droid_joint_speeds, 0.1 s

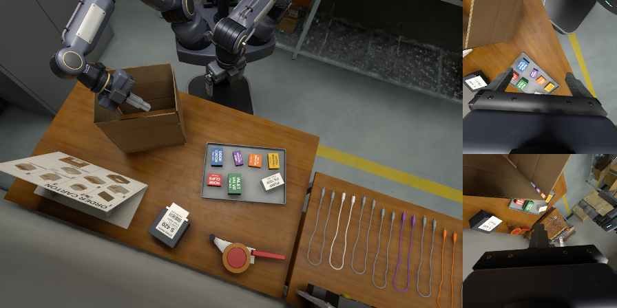R joints 18 28 -7 57 29 91 -51, 549 -324 1200, 22 67 -71, -52 70 50, 0. L joints -39 44 1 60 -14 89 69, 470 -68 1165, -3 -2 -100, -46 89 0, 110. Torso joints 563. Base. Camera 978 -165 1937, -31 10 -94, 14 99 6

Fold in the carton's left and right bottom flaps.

[-0.01, -0.02, 0.00, 0.02, -0.01, -0.01, 0.00, 1.00, 0.00, -0.02, 0.00, 0.03, 0.00, -0.01, 0.00, 0.00, 0.000, 0.051, -0.002, -0.36]
